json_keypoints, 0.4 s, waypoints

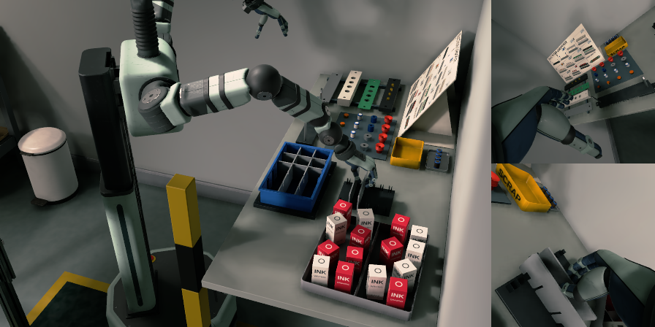R 647 -284 63, 7 -1 -100, 94 -34 7, 10, tips 13 28 104, 18 51 106, 4 50 106, -11 51 102. L 469 227 345, 0 0 -100, -100 0 0, 81, tips 13 10 103, 18 -89 104, 3 -89 105, -11 -90 102. Base. Camera 114 -1518 1076, 11 80 -58, 99 -16 -3
{"right": {"points": [639.0, -281.8, 182.8, 632.6, -278.4, 62.0, 661.0, -288.7, 64.0], "thumb": [12.9, 27.7, 104.1], "index": [18.2, 50.8, 105.5], "middle": [3.9, 50.4, 105.7], "ring": [-10.7, 51.2, 102.1]}, "left": {"points": [468.8, 227.0, 464.5, 418.3, 227.1, 344.6, 518.9, 227.0, 344.4], "thumb": [12.6, 10.3, 103.3], "index": [17.7, -89.0, 104.3], "middle": [3.4, -89.5, 105.3], "ring": [-10.6, -90.1, 102.1]}, "base": [0.0, 0.0, 0.000]}

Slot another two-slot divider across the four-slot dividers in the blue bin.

{"right": {"points": [639.3, -282.0, 182.8, 637.7, -280.3, 62.4, 656.4, -287.1, 63.7], "thumb": [12.9, 34.4, 104.9], "index": [17.5, 43.2, 105.8], "middle": [3.2, 42.1, 105.9], "ring": [-10.7, 44.5, 102.2]}, "left": {"points": [469.3, 226.9, 464.3, 418.9, 227.0, 344.3, 519.5, 227.0, 344.3]}, "base": [0.2, -0.1, 0.000]}
